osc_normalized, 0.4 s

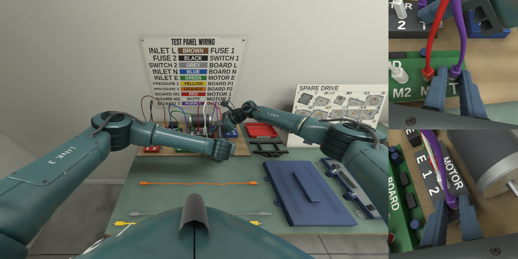R 611 -96 54, 18 69 -70, 97 -24 0, 17. L 506 -118 52, 69 -18 -71, -26 -97 0, 17. Base. Head 0 43. Camera 112 0 517, 73 0 -68, 0 -100 0

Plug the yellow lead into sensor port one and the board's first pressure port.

[-0.051, -0.205, 0.247, -0.013, 0.001, -0.002, 0.70, -0.116, 0.033, 0.140, 0.000, 0.000, 0.000, 0.70, 0.000, 0.000, 0.000, 0.000, 0.000]
